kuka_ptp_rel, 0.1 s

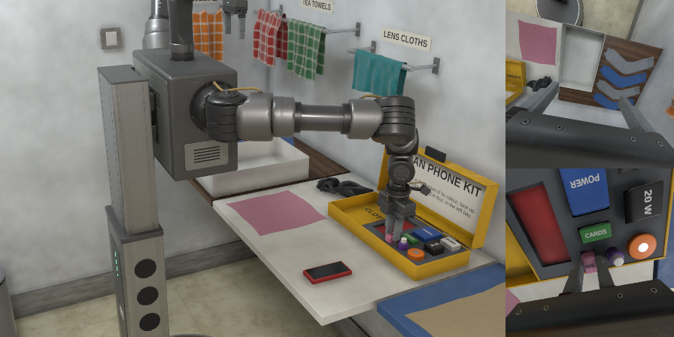R joints 93 32 -124 85 -58 5 -37, 560 -309 851, 0 0 -100, 1 -100 0, 23. L joints -8 147 17 100 -79 55 119, 397 455 1318, 0 0 -100, 0 100 0, 110. Torso joints 771. Base. Camera -403 -1389 1648, 39 83 -39, 90 -43 1

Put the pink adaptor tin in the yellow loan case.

R: PTP_REL {A1 -0.27, A2 -0.09, A3 -0.03, A4 -0.30, A5 0.17, A6 -0.03, A7 -0.15}
R: GRIP(18.5)
L: PTP_REL {A1 -0.06, A2 0.05, A3 0.03, A4 -0.04, A5 0.01, A6 0.02, A7 0.01}
